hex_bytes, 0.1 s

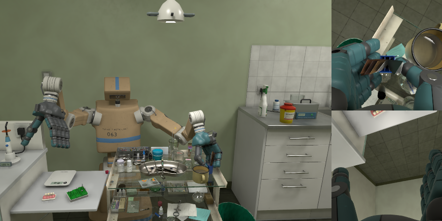R -537 407 1026, -5 90 -44, 97 -6 -24, 156, tips 0 -96 181, 43 93 184, 14 93 184, -14 93 184, -43 93 184. L 243 601 1218, 24 88 -42, -81 -5 -58, 26, tips 0 29 180, 43 -23 184, 14 -23 184, -14 -23 184, -43 -23 184. Camera 1451, 0 24 97, 100 -2 0

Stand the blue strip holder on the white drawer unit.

8008008008008008000008008008008008008008008008008008008008008008008238077BB800800800ED3800800800800800800800800800800800800800800800
